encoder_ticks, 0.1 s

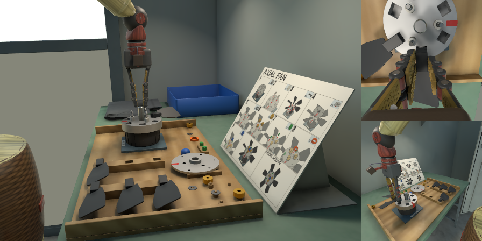R joints -20 6 28 95 -1 51 114, 533 178 152, -1 -1 -100, -100 8 1, 19. Torso joints 146. Base. Camera 416 -909 387, 23 93 -28, 97 -24 -3
1824,2121,2367,3126,2041,2632,3349,19,146,0,0,2048

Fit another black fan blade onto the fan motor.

1823,2123,2371,3127,2041,2624,3350,12,146,0,0,2048
